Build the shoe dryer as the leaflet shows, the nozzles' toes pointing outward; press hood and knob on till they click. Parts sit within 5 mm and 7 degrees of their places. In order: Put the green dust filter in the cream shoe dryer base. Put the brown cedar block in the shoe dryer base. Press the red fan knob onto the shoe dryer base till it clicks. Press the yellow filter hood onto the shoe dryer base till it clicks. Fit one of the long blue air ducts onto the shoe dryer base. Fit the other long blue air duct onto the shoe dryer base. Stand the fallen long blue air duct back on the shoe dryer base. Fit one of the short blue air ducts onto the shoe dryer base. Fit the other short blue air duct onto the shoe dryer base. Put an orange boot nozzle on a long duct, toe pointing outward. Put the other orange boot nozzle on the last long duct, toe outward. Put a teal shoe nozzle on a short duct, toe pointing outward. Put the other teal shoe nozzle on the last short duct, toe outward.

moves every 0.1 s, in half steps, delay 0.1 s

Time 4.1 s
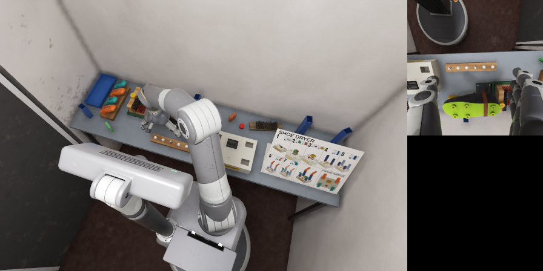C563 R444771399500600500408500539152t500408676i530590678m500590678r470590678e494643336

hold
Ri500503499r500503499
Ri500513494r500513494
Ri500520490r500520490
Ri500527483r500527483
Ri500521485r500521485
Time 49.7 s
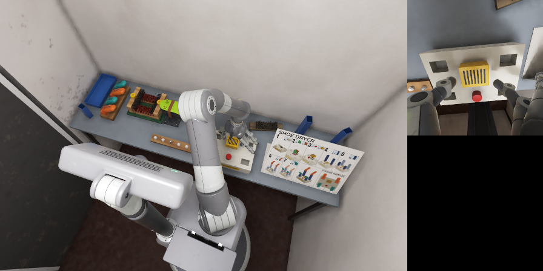C563 R537807398500599490591496458086t500444677i530623658m500554679r470623658e492663360

Rt500468499i500471517m500527500r500472517
Ri500478511m500523497r500478511
Rt500489498m500514497
Rt500492498i500496502
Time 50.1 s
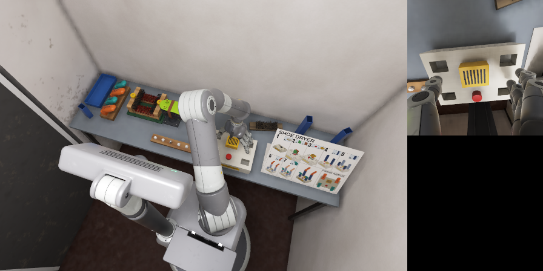C563 R537807398500599490591496458150t500412677i530593677m500586679r470593677e492663360

Rt500496499
R500498500t500500499i500496501m500498500r500496501e491502499
R500476500t500511500i500487501m500489500r500488501
R500448500t500511499i500488500m500488500r500487500
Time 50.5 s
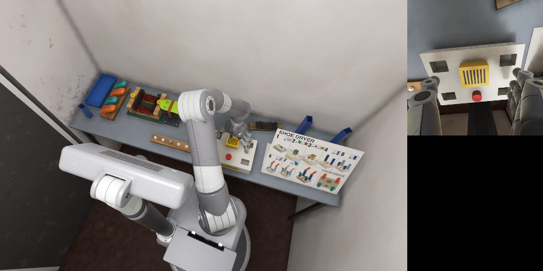C563 R537807398499599490590496458152t500410676i530588678m500588678r470588678e492663360

R500412500t500510499i500490499m500489499r500489499
R502384499t500508499i500490499m500489499r500489499
R508372499500496500500t500507500i500489500m500488500r500488500
R515370499498492501500t500507500i500488500m500487500r500487500
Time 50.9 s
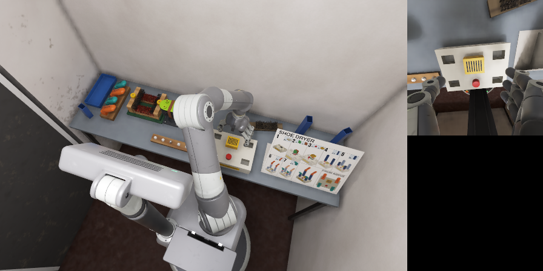C563 R537785399500600491591497458125t500423676i530572678m500571678r470571678e490653349

R534376501494486502500t500507500i500488500m500487500r500487500
R554384503492476501500t500508500i500488500m500488500r500487500
R582404505490464501500t500509499i500488500m500487500r500487500
R605428505490454501500t500509499i500488500m500487500r500487500
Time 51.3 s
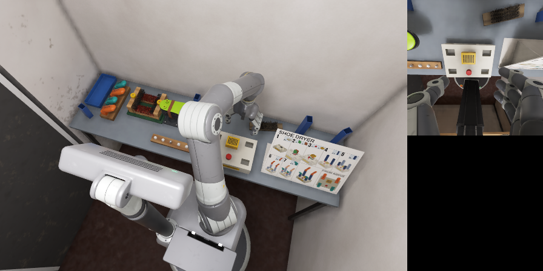C563 R546759399501599489596496472101t500431676i530557678m500556678r470555678e495643336

R620460507487448500500t500510500i500488500m500488500r500488500
R628488506487444500500t500511500i500488500m500488500r500488500
R630508505487442498500t500512500i500488500m500488500r500488500
R632516505489440497500t500511500i500489500m500495500r500495500e551536553
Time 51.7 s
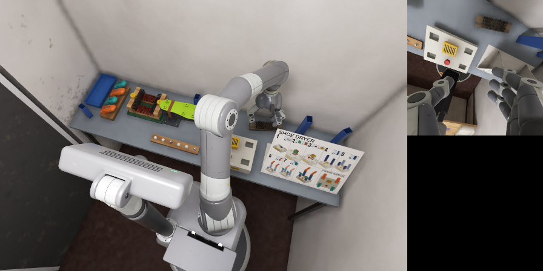C563 R573752400506598481599496512075t500442676i530543678m500541678r470540678e506646342

R630518505490442495500t500512500i500495500m500495500r500495500
R630516504491442492500t500512500i500496500
R630516503493440492500t500512500
R632518503493440492500t500501500
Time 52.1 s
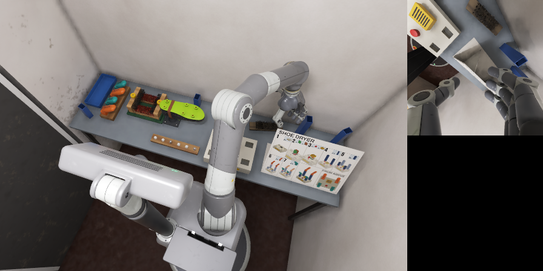C563 R601755401518596479584496554055t500456676i530535678m500534678r470534678e519654352

R630518504495442491500t500509498i500494499m500494499r500494499
R628518506496442489500t500505500i500499500m500499500r500500501
R630516503496440489500i500501500r500501500
R630516503498440488500t500504500i500499500m500499500r500499500
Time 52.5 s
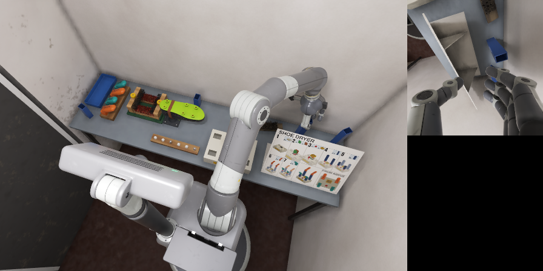C563 R630759402531594485552497585045t500463675i530532678m500532678r470532678e533660355

R632516503500440487500t500501500i500501500m500502500r500501500
R629518502500440487500i500501500
R629522502502440487500
R627530502504442486500
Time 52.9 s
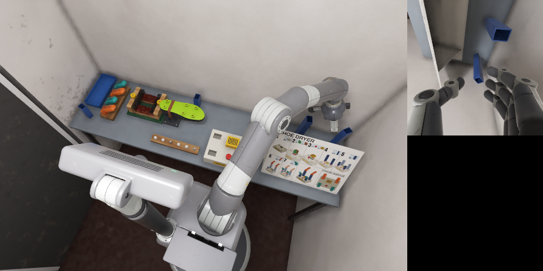C563 R659763402542591499509497600045t500465675i530533678m500533678r470533678e550665352

R621546502504446488500
R611560503507450489500
R578566501506464492500
R540562499504482494500
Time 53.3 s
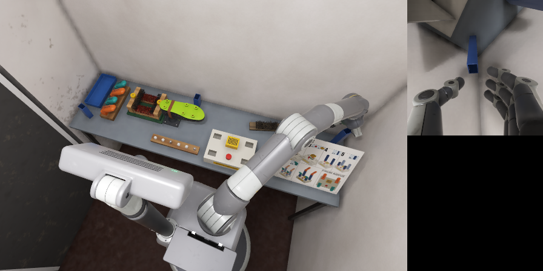C563 R684774403545588517471496596046t500464675i530533678m500534678r470533678e572676344

R509538503
R499514504503498497500
hold
hold
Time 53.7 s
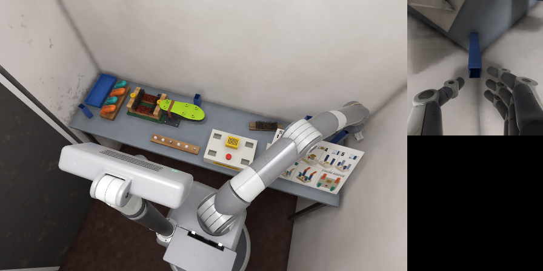C563 R687781403546586521466495594046t500464675i530533678m500534678r470533678e578682341

hold
hold
hold
R497518499500492500500
R496536499500484500500
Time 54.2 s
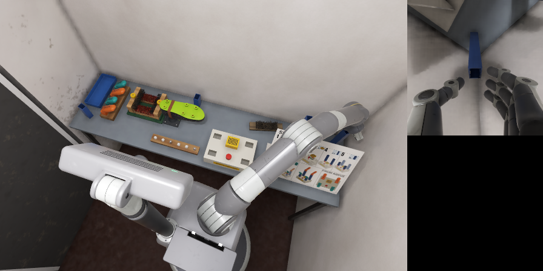C563 R687781403546586522465495594046t500464675i530533678m500534678r470533678e578682341

R497544499501488502500
R498540501
R498526501
R498508501
